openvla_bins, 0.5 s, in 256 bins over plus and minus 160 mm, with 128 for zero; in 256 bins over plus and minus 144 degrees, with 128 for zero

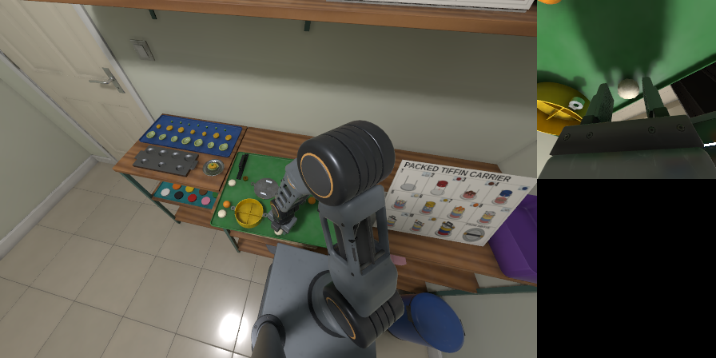R 50 190 725, 0 56 83, 78 52 -35, 46. Base. Head 14 55. Camera 744, 0 -57 -82

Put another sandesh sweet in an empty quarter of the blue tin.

128 133 136 128 128 128 110 128 128 128 128 128
